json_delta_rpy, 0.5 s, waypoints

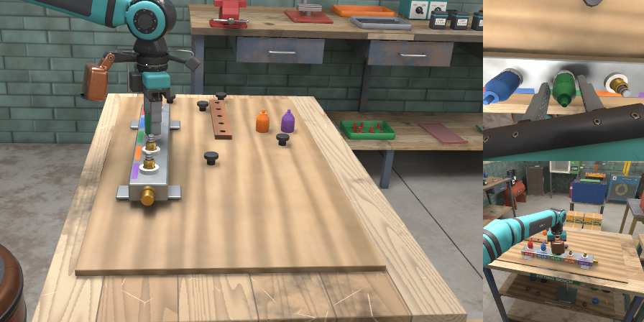R 665 -111 86, 0 0 -100, 33 -94 0, 45. Camera 788 -1309 525, 5 92 -40, 100 -4 5

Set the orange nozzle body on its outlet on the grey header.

{"arm": {"position": {"x": 14.7, "y": 10.3, "z": 20.5}, "rotation": {"roll": 0.1, "pitch": 0.1, "yaw": 14.3}}}
